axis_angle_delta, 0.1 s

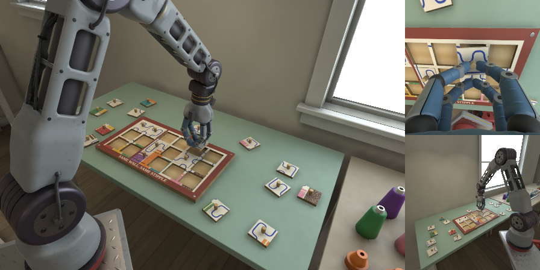R 525 -412 71, 1 12 -99, -81 -58 -8, 6, tips 18 -9 147, 18 13 147, -18 5 146, -18 -5 145. Base. Camera -123 -160 604, 74 -32 -59, -39 -92 1

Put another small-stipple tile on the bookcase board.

position: 0.3 0.3 -0.6; rotation: 0.11 -0.09 -0.99 2.4; gripper: 0.0; thumb: 0.0 1.5 -0.7; index: 0.0 -2.2 -1.0; middle: 0.0 -1.7 -1.0; ring: 0.0 1.7 -0.9
base: 0.0 0.0 0.0
